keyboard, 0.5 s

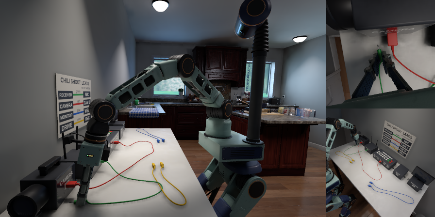R -247 330 478, -21 98 -6, -25 0 97, 11. Base. Camera 352, 0 10 100, 100 -2 0

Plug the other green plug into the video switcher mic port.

> r32 x6
